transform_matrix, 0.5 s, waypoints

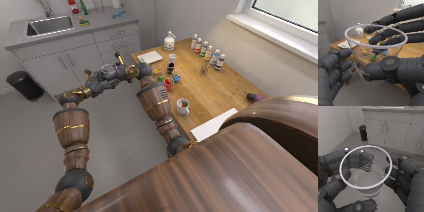R 740 -89 381, 79 43 -43, 47 -88 -3, 59, tips 0 -45 145, 23 35 147, 0 32 146, -23 30 146. L 740 -73 349, 49 -85 -21, -87 -50 0, 70, tips 0 46 145, 23 -41 147, 0 -41 147, -23 -41 147. Camera 117 -35 850, 54 -28 -79, -47 -89 0
right matrix: 0.388 0.468 0.794 0.740 0.178 -0.883 0.434 -0.089 0.904 -0.027 -0.426 0.381; gripper: 0.059; thumb: 0.000 -0.045 0.145; index: 0.023 0.035 0.147; middle: 0.000 0.032 0.146; ring: -0.023 0.030 0.146
left matrix: 0.103 -0.867 0.488 0.740 -0.180 -0.499 -0.848 -0.073 0.978 -0.001 -0.207 0.349; gripper: 0.070; thumb: 0.000 0.046 0.145; index: 0.023 -0.041 0.147; middle: 0.000 -0.041 0.147; ring: -0.023 -0.041 0.147

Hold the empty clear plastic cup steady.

right gripper: 0.044; thumb: 0.000 -0.041 0.145; index: 0.023 0.034 0.147; middle: 0.000 0.029 0.146; ring: -0.023 0.027 0.146
left matrix: 0.104 -0.867 0.488 0.740 -0.180 -0.499 -0.848 -0.073 0.978 0.000 -0.208 0.348; gripper: 0.055; thumb: 0.000 0.040 0.145; index: 0.023 -0.032 0.147; middle: 0.000 -0.032 0.147; ring: -0.023 -0.032 0.147
